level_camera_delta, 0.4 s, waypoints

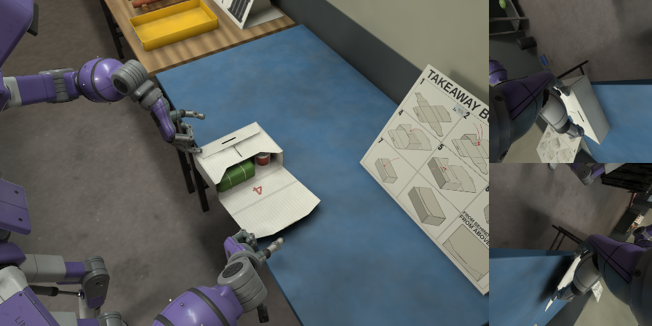R -18 825 491, 59 39 70, -79 46 41, 51, tips 15 2 124, 15 92 125, 7 43 74, -10 40 66. L -176 766 788, 87 46 18, 10 -51 85, 51, tips 15 -2 124, 15 -93 125, 6 -43 74, -10 -40 66. Base. Camera 867, -5 75 66, 100 7 0

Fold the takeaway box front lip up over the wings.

R489431535500500500500t500500500i500501500m500500500r500500500 L500502500500500500502t500501500i501497500m499500500r500500499 B500500500
